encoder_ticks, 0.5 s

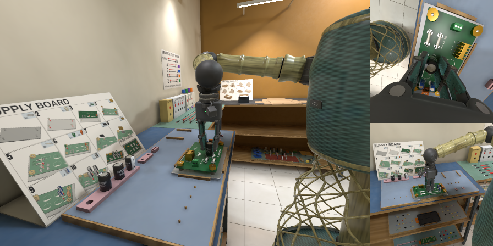R joints 101 23 79 115 -84 -80 16, 587 84 84, 0 0 -100, 97 -26 0, 27. Torso joints 560. Base. Camera 627 648 300, 7 -97 -24, -100 -6 -5
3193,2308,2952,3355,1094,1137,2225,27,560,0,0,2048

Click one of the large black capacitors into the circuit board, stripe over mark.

3196,2307,2948,3356,1095,1140,2225,2,560,0,0,2048
